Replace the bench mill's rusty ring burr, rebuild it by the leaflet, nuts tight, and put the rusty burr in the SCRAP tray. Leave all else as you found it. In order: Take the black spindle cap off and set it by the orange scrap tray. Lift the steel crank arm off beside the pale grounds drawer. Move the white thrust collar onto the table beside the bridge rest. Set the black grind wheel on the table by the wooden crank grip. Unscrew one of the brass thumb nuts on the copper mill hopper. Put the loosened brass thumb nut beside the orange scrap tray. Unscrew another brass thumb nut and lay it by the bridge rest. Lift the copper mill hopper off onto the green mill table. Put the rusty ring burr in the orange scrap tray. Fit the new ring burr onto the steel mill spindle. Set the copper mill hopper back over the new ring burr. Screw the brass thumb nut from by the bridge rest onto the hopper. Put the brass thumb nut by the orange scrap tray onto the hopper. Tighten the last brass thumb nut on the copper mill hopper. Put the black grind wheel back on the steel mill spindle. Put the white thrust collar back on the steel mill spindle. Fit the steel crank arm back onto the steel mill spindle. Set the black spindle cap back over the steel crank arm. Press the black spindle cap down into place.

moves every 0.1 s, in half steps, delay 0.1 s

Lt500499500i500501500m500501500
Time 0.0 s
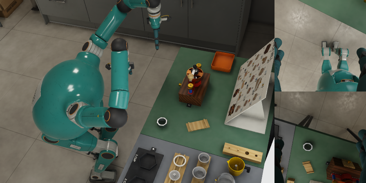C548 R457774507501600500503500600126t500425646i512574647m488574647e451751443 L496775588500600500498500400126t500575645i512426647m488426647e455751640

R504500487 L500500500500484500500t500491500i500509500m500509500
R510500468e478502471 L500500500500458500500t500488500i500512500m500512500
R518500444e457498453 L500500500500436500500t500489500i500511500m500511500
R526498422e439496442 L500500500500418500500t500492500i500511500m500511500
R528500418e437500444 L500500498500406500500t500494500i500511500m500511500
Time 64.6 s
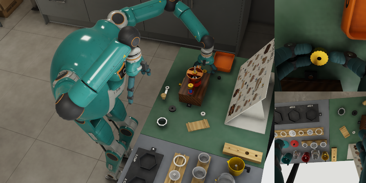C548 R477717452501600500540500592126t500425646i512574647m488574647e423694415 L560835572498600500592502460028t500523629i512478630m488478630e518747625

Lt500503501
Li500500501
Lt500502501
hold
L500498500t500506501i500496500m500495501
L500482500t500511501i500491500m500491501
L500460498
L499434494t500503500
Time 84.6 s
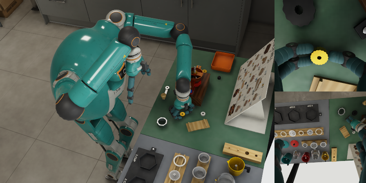C548 R477717452501600500540500592126t500425646i512574647m488574647e423694415 L521835499498600499593502536023t500521629i512481630m488481630e525755571

Lt500503500
Lt500501500
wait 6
L500502498
hold
L500500500
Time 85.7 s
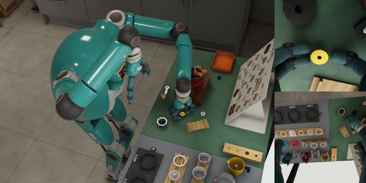C548 R477717452501600500540500592126t500425646i512574647m488574647e423694415 L521835499498600499593502536031t500525629i512477630m488477631e525755571

hold
L500496500t500504500i500496500m500496500
L500480500t500510503i500488505m500488505
L500460502500502500500t500513510i500480516m500480516
L506440511500514500500t500522515i500475515m500476515
L512426522500524500500t500526512i500476509m500476509
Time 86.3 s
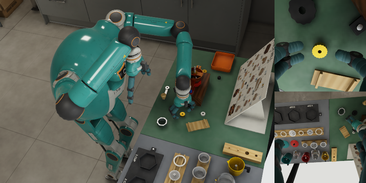C548 R477717452501600500540500592126t500425646i512574647m488574647e423694415 L521829499498600499594502534059t500536637i512460642m488460642e526752572

L519416535500530500500t500521506i500484502m500484502
L523416547500534500500e505444550
L526420554500534500500e502446557
L529422560500534500500t500502499
L530426562500534502500
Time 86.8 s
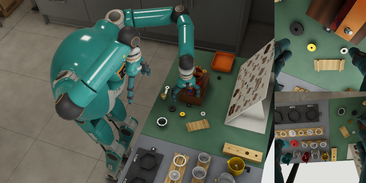C548 R477717452501600500540500592126t500425646i512574647m488574647e423694415 L528806511498600499600502505103t500561646i512440647m488440647e528738584

L534428563502534502500t500501500
L535432567502534500500
L535438569500534500500
L535450569500532500500
L532464561500526500500
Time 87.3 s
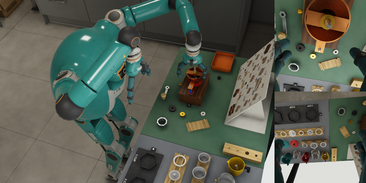C548 R477717452501600500540500592126t500425646i512574647m488574647e423694415 L537787529498600500596502473105t500562646i512440647m488440647e525729602

L522488545502520500500
L513506526502514500500
L506510511
hold
hold
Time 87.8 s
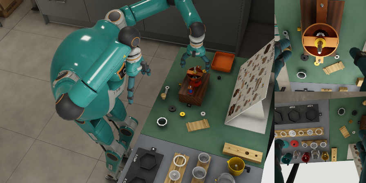C548 R477717452501600500540500592126t500425646i512574647m488574647e423694415 L542786538498600501592502460105t500562646i512440647m488440647e523727610

hold
L500518498t500494500i500505500m500505500
L500534498
L500540500i500505500m500505500
L500536500t500498500i500505500m500505500
L500530500i500505500m500505500
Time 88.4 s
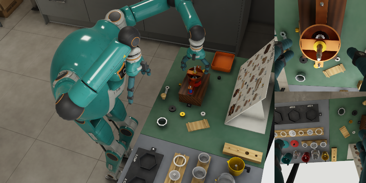C548 R477717452501600500540500592126t500425646i512574647m488574647e423694415 L542791538498600501592502460095t500557646i512445646m488445647e523730610

L500526500t500498500i500505500m500505500
L500516500t500497500i500505500m500505500
Lt500496500i500505500m500505500
Lt500496500i500505500m500505500
Lt500496500i500505499m500505499
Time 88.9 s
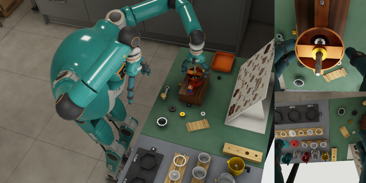C548 R477717452501600500540500592126t500425646i512574647m488574647e423694415 L542797538498600501592502460084t500553646i512452646m488452647e524733610

Lt500496500i500505497m500505497
Lt500496500i500506494m500505495
Lt500497500i500503501m500503501
Lt500490500i500507502m500507502
Lt500483499i500512502m500512502
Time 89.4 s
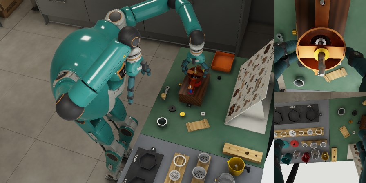C548 R477717452501600500540500592126t500425646i512574647m488574647e423694415 L542797538498600501592502460077t500551646i512456643m488456644e524733610

Lt500483499i500515500m500515500
Lt500482499i500516496m500516496
hold
L500498500
L500488498m500514497e498486500
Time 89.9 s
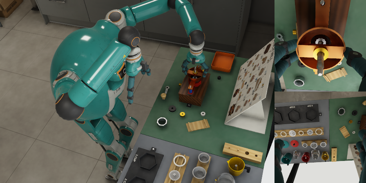C548 R477717452501600500540500592126t500425646i512574647m488574647e423694415 L542797538498600501592502460074t500548645i512457644m488457645e524733610

L500478498
L500468500
L500460500
L500442500
L500426500
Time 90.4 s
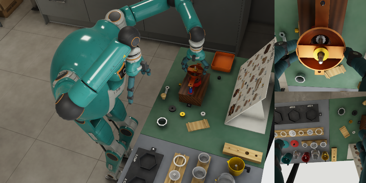C548 R477717452501600500540500592126t500425646i512574647m488574647e423694415 L542791538498600501592502460074t500549645i512457644m488457644e523729610

L500418500
L498418502
L496420509
L492430522
L487462539
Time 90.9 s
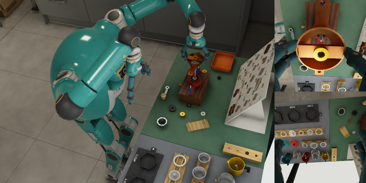C548 R477717452501600500540500592126t500425646i512574647m488574647e423694415 L541770539498600501592502460074t500549645i512457644m488457644e521721610

L482502556
L478538567500500500500
L476564569
L478580567
L479584563e465516561
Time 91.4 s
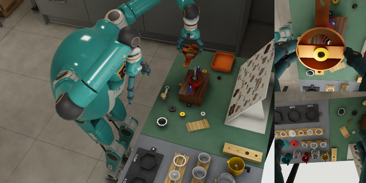C548 R477717452501600500540500592126t500425646i512574647m488574647e423694415 L536773554499600500592501460074t500549645i512457644m488457644e515721625

L482588558e465510553
L482590554500500500500
L483592552
L485594550
L486596545
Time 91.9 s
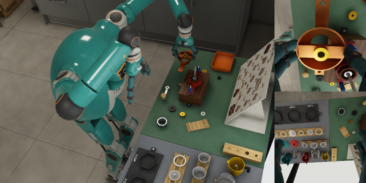C548 R477717452501600500540500592126t500425646i512574647m488574647e423694415 L531798570499600500592501460074t500549645i512457644m488457644e506726639

L486594537
L491584526
L495568515
L499546506
L498528502
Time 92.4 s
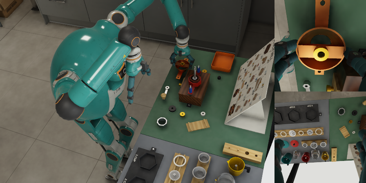C548 R477717452501600500540500592126t500425646i512574647m488574647e423694415 L528822579498600500592502460074t500549645i512457644m488457644e504733642

L500512500
hold
hold
L500502500
L500504500500500500500t500483499i500514499m500513499
Lt500490501i500508501m500508501
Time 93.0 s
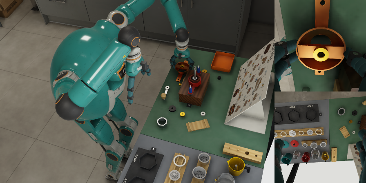C548 R477717452501600500540500592126t500425646i512574647m488574647e423694415 L528826579499600500592501460074t500548645i512457644m488457644e505735642

Lt500503504i500499504m500496505
Lt500518502i500479504m500483504
Lt500523500i500473502m500472501
Lt500520497i500479499
Li500489498
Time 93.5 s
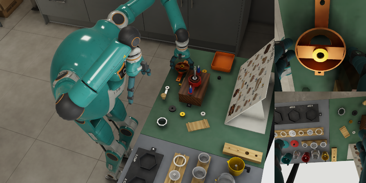C548 R477717452501600500540500592126t500425646i512574647m488574647e423694415 L528826579499600500592501460107t500564648i512438649m488440649e505735642

Lt500505499i500494499m500494499
Li500496499
Lt500501500
L500496500500498500500t500496500i500504500m500504500
L502478498500496500500t500488500i500512500m500513500
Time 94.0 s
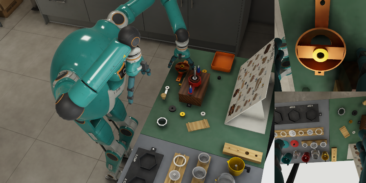C548 R477717452501600500540500592126t500425646i512574647m488574647e423694415 L528826579499600500592501460126t500575646i512426647m488425647e505735642

L501456496500494500500i500512500
L504434487500488500500t500491499i500511499m500510499
L507416474500484500500t500493499i500511499m500510499e499468496
L513410459500484500500t500494500i500511500m500511500e512470479
L518414446500482502500t500494500i500511500m500512500
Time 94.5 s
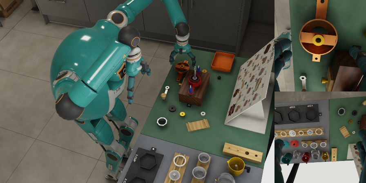C548 R477717452501600500540500592126t500425646i512574647m488574647e423694415 L529812576499600500595501468100t500560646i512443646m488442647e504729642

L524422433500482502500t500493500i500506500m500505500
L524438422500482502500t500492500i500504500m500504500
L529448413500482500500t500496500i500501500m500501500
L532462409500482500500t500499500i500505500m500506500
L530482409500484500500i500501500m500502500
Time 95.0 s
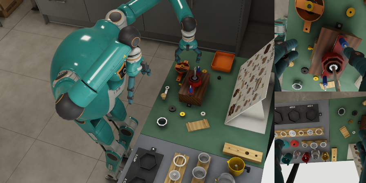C548 R477717452501600500540500592126t500425646i512574647m488574647e423694415 L536792557498600500599502485081t500551646i512453646m488452647e514727628

L527500416500484500500t500499500i500501500m500501500
L520516441500488500500t500491500i500505500m500505500
L511526470500492498500t500496500i500499500m500499500
L504520489500496498500
L502506498
